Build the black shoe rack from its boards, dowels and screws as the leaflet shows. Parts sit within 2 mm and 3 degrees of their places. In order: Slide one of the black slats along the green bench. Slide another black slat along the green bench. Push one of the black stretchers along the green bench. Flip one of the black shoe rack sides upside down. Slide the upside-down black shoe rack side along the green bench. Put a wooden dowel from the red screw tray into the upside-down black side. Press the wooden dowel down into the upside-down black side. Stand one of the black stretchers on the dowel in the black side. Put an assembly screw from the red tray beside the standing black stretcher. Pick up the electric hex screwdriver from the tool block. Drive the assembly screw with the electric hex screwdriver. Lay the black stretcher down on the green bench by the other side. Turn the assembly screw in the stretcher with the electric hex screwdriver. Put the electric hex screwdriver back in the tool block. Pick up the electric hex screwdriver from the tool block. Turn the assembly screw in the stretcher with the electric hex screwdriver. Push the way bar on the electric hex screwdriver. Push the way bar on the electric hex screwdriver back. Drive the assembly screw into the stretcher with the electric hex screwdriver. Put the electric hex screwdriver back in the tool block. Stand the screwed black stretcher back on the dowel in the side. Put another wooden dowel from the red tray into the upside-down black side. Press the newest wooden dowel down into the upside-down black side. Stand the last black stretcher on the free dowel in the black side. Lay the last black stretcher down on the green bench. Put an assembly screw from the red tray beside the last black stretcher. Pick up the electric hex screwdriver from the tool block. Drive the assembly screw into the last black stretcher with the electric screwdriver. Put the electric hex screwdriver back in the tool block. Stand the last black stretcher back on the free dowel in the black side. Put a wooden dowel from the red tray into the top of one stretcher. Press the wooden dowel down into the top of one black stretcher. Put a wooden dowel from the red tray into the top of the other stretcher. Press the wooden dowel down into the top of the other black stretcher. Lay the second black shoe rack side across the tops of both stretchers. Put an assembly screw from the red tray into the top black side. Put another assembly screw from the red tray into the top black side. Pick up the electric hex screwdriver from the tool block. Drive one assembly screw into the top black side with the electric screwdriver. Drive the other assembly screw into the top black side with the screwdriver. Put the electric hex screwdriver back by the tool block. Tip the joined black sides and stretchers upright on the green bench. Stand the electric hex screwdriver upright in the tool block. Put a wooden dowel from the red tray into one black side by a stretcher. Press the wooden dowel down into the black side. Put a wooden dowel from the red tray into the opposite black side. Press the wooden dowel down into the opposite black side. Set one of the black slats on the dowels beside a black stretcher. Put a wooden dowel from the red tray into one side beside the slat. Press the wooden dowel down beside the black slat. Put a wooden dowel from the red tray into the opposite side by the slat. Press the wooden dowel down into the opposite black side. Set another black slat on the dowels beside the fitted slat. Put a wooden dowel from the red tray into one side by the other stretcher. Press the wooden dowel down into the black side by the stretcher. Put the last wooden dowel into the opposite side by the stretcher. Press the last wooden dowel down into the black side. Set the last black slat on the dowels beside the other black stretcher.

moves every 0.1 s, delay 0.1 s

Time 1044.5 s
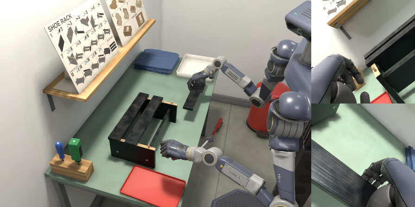C537 R567742598500600500405500531053t517514625i520582625m504582625r488581621l472577609e649726553 L514732456451583526573555460007t518469606i518437608m506456574r490460566l479461560e612715376

R485457477500501500500e484487523
R480466469
R475479462
R472490457
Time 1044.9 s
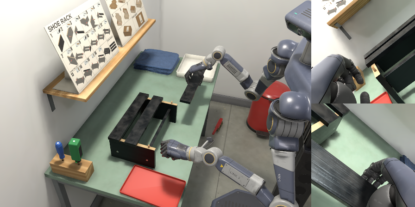C537 R560724588500600500405500532053t517514625i520582625m504582625r488581621l472577609e643721562 L514733456451583526573555460007t518469606i518437608m506456574r490460566l479461560e612715376

R472496456499501500500t501552479
R472498456
R471499456e476494500
R471499456e474492500
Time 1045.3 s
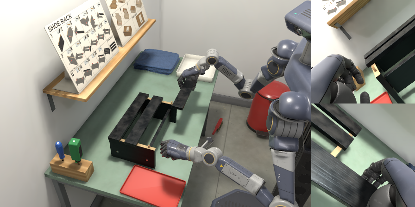C537 R548722569501600499406501533053t516514625i520582625m504582625r488582621l472577609e633719562 L514733456451583526573555460007t518469606i518437608m506456574r490460566l479461560e612715376

R472499456e471492497
R472499456500501500500e469491494
R472499456e468489492
R472498456e467488490
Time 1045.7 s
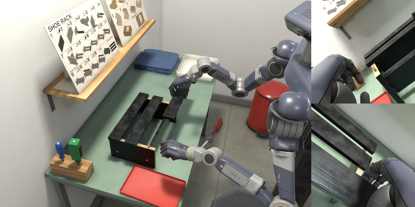C537 R534722550501600499406501534053t516514625i520582625m504582625r488582621l472577609e620715561 L514733456451583526573555460007t518469606i518437608m506456574r490460566l479461560e612715376

R472499456e467487487
R472500456500501501500e468486484
R473503458e471487482
R476506461e475489481
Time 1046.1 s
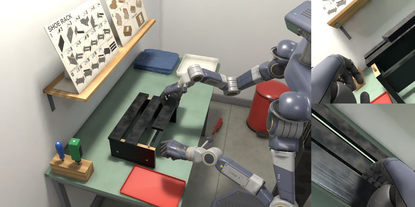C537 R521722530501600500406501535053t516514625i520582625m504582625r488582621l472577609e606709555 L514732456451583526573555460007t518469606i518437608m506456574r490460566l479461560e612715376

R480508468
R484508475
R488507482t501553478
R493506488
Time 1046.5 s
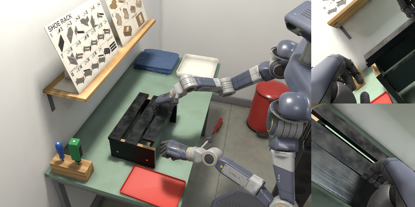C537 R511726515501600500406501535053t516514625i520582625m504582625r488582621l472577609e597705547 L514733456451583526573555460007t518469606i518437608m506456574r490460566l479461560e612715376

R497502494
hold
hold
hold
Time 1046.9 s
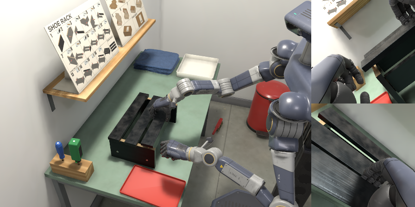C537 R509728512500600500406501535053t513513624i520581625m504582625r488582621l472577609e595705545 L514733456451583526573555460007t518469606i518437608m506456574r490460566l479461560e612715376

hold
hold
hold
R502498501t505553478
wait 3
R502501501
R503503501
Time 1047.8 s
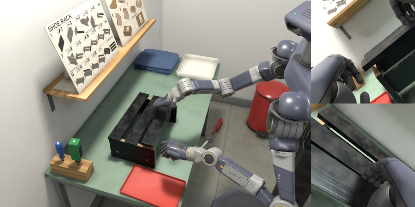C537 R509728512500600500406500535053t514513624i520581625m504582625r488582621l472577609e595705545 L514733456451583526573555460007t518469606i518437608m506456574r490460566l479461560e612715376

R503504500500501501500
R503502500
R502501500
hold
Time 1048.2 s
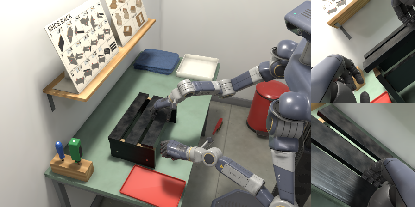C537 R510730512500600500407500536053t514513624i520581625m504582625r488582621l472577609e596706545 L514733456451583526573555460007t518469606i518437608m506456574r490460566l479461560e612715376

Rt506553478
R502498500
hold
R502499500499500499500
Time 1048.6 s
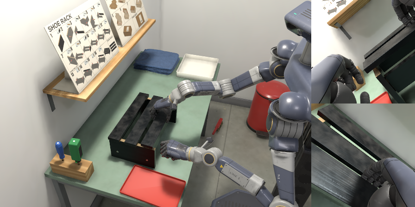C537 R510730512500600500407500536053t515513624i520581625m504582625r488582621l472577609e596706545 L514733456451583526573555460007t518469606i518437608m506456574r490460566l479461560e612715376

R501500500499499497500
R501501500
R501502500
R502503501
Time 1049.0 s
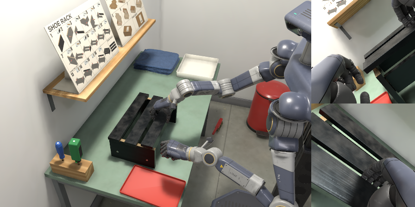C537 R510731512502600499406503535053t515514624i520581625m504582625r488582621l472577609e596706545 L514733456451583526573555460007t518469606i518437608m506456574r490460566l479461560e612715376

R502503501
R501504501
R501503500
R501505500
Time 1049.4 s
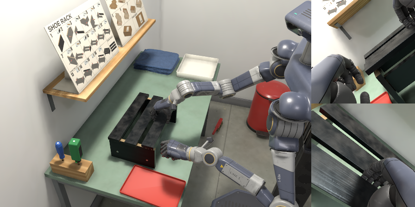C537 R510732512502600499406502535053t515513624i520581625m504581625r488582621l472577609e596706545 L514732456451583526573555460007t518469606i518437608m506456574r490460566l479461560e612715376

R501506500
hold
hold
R500499500500500500500
hold
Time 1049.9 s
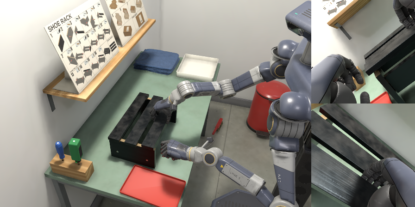C537 R510732512501600499406502535053t515513624i520581625m504581625r488582621l472577609e597706545 L514732456451583526573555460007t518469606i518437608m506456574r490460566l479461560e612715376

hold
hold
R501499500
hold
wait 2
